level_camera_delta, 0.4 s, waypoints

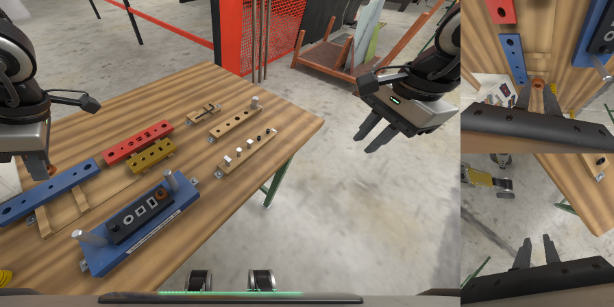R 292 272 245, 0 100 0, -24 0 97, 24. L -358 270 177, -38 90 -21, 50 1 -86, 24. Base. Head 0 52. Camera 1284, 0 79 62, 100 0 0

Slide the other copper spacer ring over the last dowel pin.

R500500500 L616541419499473499476 B500500500
